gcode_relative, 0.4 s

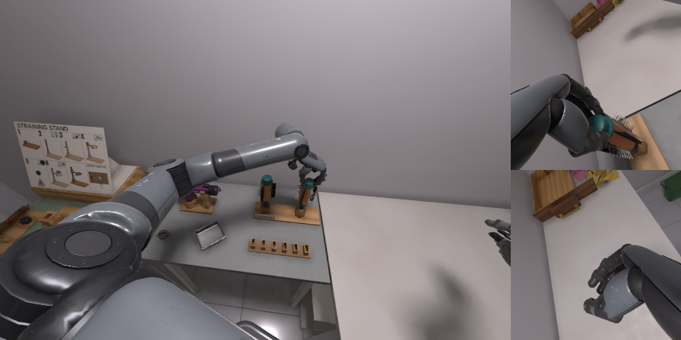R 575 -396 341, 79 31 -53, -8 -81 -58, 17, tips 17 30 124, 25 64 124, 6 63 124, -13 40 66. L 625 57 239, 0 1 -100, -46 89 1, 27, tips 17 -24 123, 25 -67 124, 6 -69 125, -13 -42 57. Base. Camera 122 36 756, 64 32 -70, 44 -90 0

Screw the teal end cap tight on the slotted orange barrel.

T1 G91 G1 X0.0 Y0.0 Z0.0 A0.0 B0.0 C0.0 S17.3
T2 G91 G1 X1.8 Y0.3 Z0.3 A-0.1 B-0.2 C-38.2 S12.6
T2 M100 (thumb) 0.5 7.4 1.9
T2 M100 (index) 0.0 -3.9 0.8
T2 M100 (middle) 0.0 -4.5 1.5
